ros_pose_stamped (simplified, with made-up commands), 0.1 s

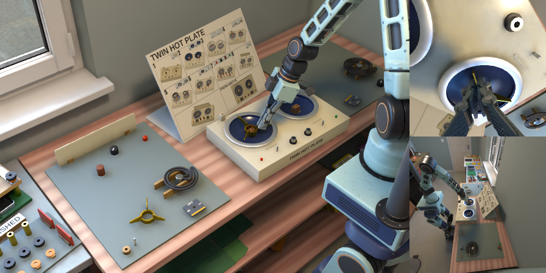R 443 30 86, 19 29 -94, -85 53 -1, 1. Base. Camera -357 913 1085, 58 -47 -67, -64 -77 -1
pose: {position: {x: 0.4427, y: 0.0299, z: 0.0860}, orientation: {x: -0.476, y: 0.862, z: 0.081, w: 0.154}}
gripper: {position: 0.0014}
base: {forward: 0.0000, left: 0.0000, turn_left: 0.000}

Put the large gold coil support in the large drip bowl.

pose: {position: {x: 0.4427, y: 0.0299, z: 0.0780}, orientation: {x: -0.476, y: 0.862, z: 0.081, w: 0.154}}
gripper: {position: 0.0003}
